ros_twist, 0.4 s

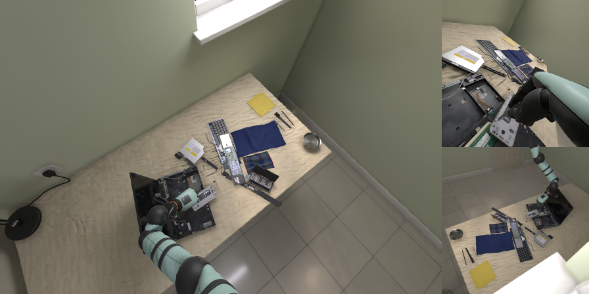R 419 25 882, 6 -5 -100, 3 -100 5, 0, tips 15 39 124, 21 53 126, 5 53 125, -12 43 55, -28 40 51. Base. Camera 246 -34 1777, 30 -22 -93, -59 -81 0

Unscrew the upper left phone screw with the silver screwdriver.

twist: {linear: {x: -0.004, y: 0.000, z: -0.009}, angular: {x: 0.00, y: 0.00, z: 0.00}}
gripper: {position: 0.000}
thumb: {thumb_x: 0.000, thumb_y: 0.000, thumb_z: 0.000}
index: {index_x: 0.000, index_y: 0.000, index_z: 0.000}
middle: {middle_x: 0.000, middle_y: 0.000, middle_z: 0.000}
ring: {ring_x: 0.000, ring_y: 0.000, ring_z: 0.000}
little: {little_x: 0.000, little_y: 0.000, little_z: 0.000}
cmd_vel: {linear: {x: 0.000, y: 0.000}, angular: {z: 0.000}}
